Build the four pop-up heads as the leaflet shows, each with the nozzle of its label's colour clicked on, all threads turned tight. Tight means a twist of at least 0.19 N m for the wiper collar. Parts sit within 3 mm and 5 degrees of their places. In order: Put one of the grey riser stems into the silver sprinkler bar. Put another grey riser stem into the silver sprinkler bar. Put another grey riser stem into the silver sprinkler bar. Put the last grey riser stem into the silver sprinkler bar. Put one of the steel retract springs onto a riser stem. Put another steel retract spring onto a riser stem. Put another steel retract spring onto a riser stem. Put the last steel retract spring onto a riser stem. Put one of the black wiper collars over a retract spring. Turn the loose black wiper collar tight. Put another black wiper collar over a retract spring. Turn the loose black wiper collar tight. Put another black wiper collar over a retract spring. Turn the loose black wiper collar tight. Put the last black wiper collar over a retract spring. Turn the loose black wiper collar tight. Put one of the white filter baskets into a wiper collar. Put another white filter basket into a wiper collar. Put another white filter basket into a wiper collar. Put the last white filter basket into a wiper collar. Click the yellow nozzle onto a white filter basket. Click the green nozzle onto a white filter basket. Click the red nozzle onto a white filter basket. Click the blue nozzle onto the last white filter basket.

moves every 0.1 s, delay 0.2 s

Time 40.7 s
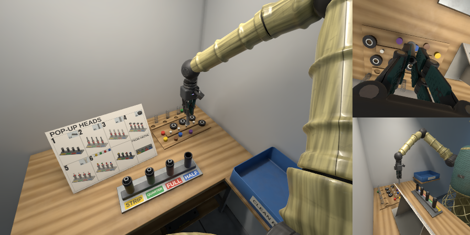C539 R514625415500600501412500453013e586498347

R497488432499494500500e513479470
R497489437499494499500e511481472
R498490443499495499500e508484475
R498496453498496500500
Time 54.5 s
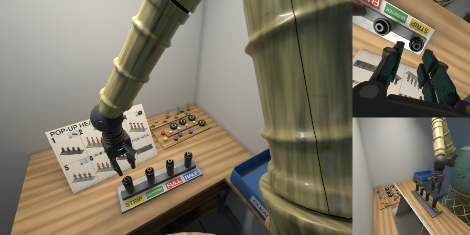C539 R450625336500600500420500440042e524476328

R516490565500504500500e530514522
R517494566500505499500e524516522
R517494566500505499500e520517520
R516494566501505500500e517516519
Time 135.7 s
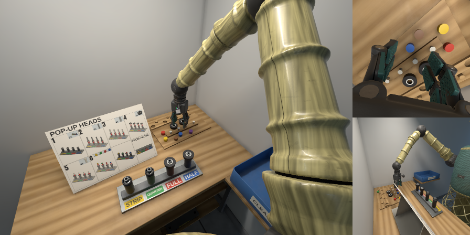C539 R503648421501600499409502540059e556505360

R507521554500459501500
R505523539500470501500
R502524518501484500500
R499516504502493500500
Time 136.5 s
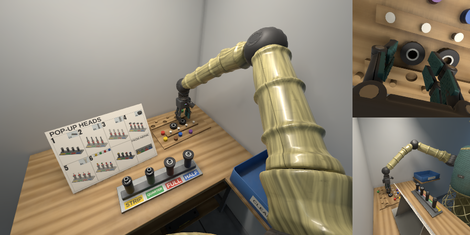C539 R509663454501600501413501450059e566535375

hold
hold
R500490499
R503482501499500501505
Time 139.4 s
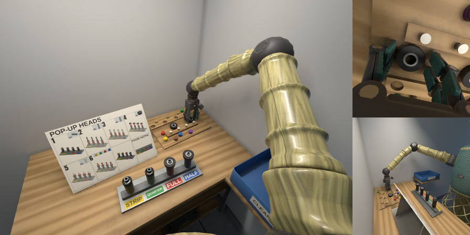C539 R523671459500600500413500450064e574542376

hold
hold
R500498500
R500488499
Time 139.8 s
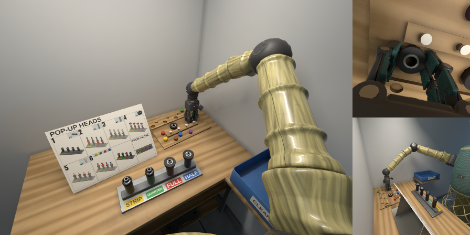C539 R523671459500600500413500450049e574543376

R499475498500499500500
R493461491500493500500e511478490
R486454481500485500500
R476463467500479500500
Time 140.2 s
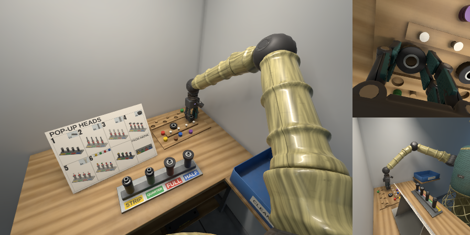C539 R523664458500600500414500448049e574540375

R466477454499475500500
R461486448499472500500e501479490
R460488446499470500500e501484492
R462490445499467500500e500486493
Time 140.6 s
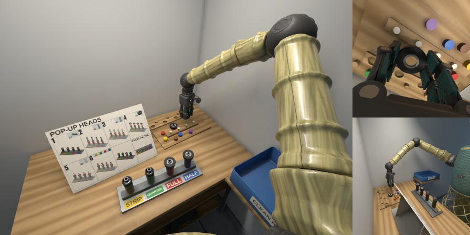C539 R514651446500600501432501427049e578527369

R463490445499465500500e498488494
R464489443499465500500e498489494
R466489442499464500500e498490495
R470489440499463500500
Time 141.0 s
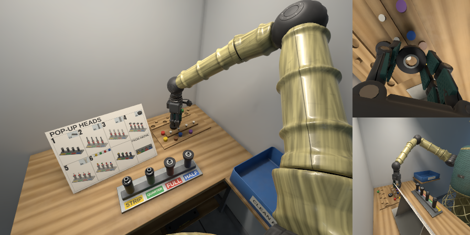C539 R496646419500600501480501402049e578520365

R472489439499463500500
R475490438499463500500e498492496
R478490437498464500500e499495497
R482489436498465501500e498493496
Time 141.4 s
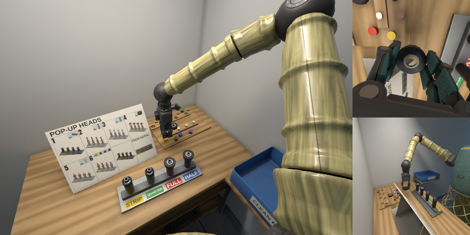C539 R485642397500600501528501404049e576514363

R484489436499466501500e495491495
R485489435499468500500e492491496
R486490435499470500500e488492497
R488491441499475500500e487491497
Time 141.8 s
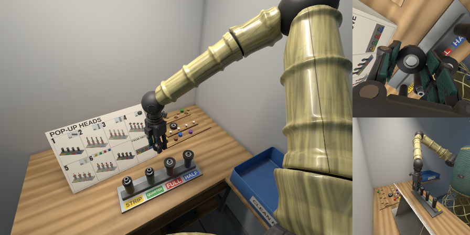C539 R476637366500600501576501435049e574510360

R490493447499479500500e485492497
R491497457498484500500e484495499
R493503467498488500500e484498502
R496509481499492500500e487503505
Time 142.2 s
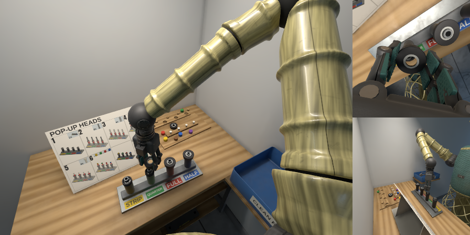C539 R472633342500600501594500467049e568505359

R498511492
R499507497
R499502499500499500500
R500500500500499500500
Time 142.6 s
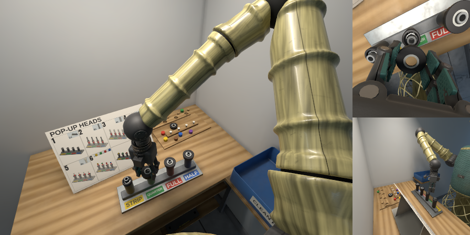C539 R470637335500600500597500475049e562505359

R500500500
hold
hold
hold
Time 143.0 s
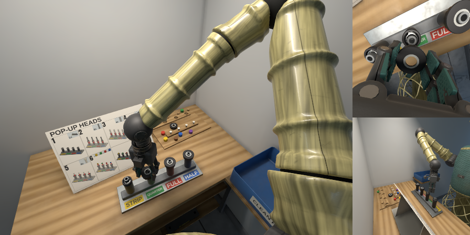C539 R470637335500600500597500476049e562506360

R500500500
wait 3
R499501507
R499502514
R500503516
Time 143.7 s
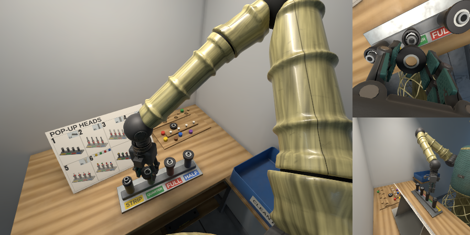C539 R470637335500600500597500476049e562506360

R500504513
R500506508
R499507504
R499507502e498506504
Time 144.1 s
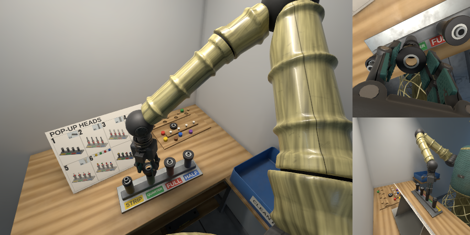C539 R470639341500600500597500476049e563508361

R500507501
R500508500
R500507499
R499506499
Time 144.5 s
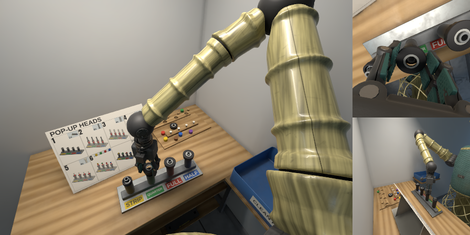C539 R470642342500600500597500476049e562510363

R500504500
R500502500
hold
hold
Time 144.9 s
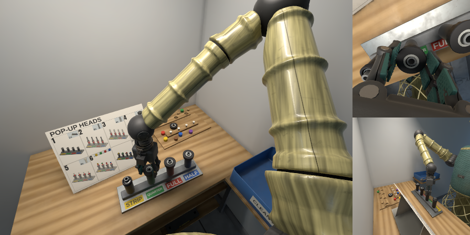C539 R470644342500600500597500476049e561511363

R500502500500522500500
R500502500500545500500e490488493
R500502500500554500500
R500502500500554500500e485483489
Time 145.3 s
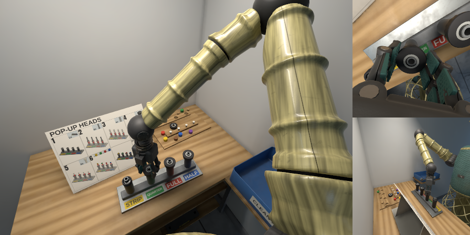C539 R470644342500600500590500456049e559509363

R500501500500554499500
R500501500500555499500e481481487
R500501500500556499500
R500501500500556500500e476478482
